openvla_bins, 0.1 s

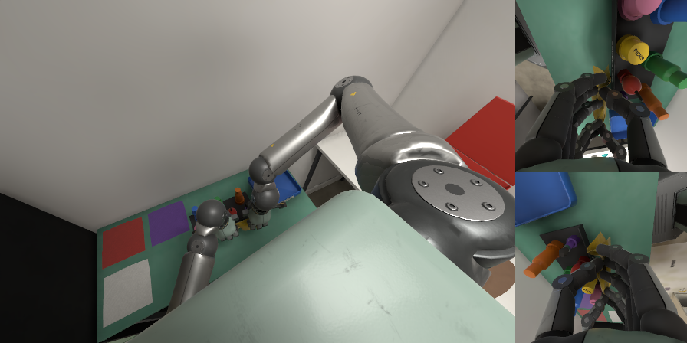R -13 182 714, -15 48 86, 29 85 -43, 0, tips 0 -5 143, 23 2 145, 0 11 147, -23 3 145. L -107 213 695, 6 43 90, -32 -84 43, 0, tips 0 6 144, 23 -1 145, 0 -11 148, -23 -2 145. Base. Camera 806, 0 -57 -82

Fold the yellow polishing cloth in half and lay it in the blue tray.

128 128 128 128 128 128 0 128 128 128 128 128 128 128 128 128 128 128 128 128 128 128 128 128 128 0 128 128 128 128 128 128 128 128 128 128 128 128 124 106 124
